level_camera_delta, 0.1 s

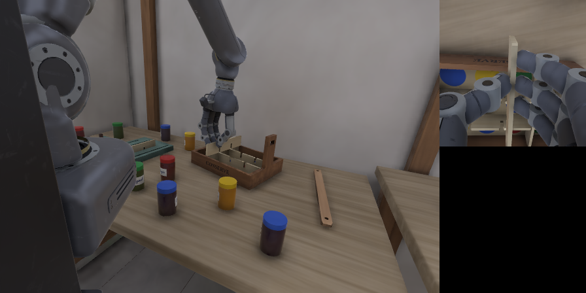R 2 227 715, -9 100 3, -75 -8 65, 0, tips 0 -13 176, 30 10 178, 0 11 178, -30 11 178. Base. Camera 364, 2 33 94, 100 -5 0

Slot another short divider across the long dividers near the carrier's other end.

R550507499500502500500t500524488i500487495m500488495r500485493 B500500500
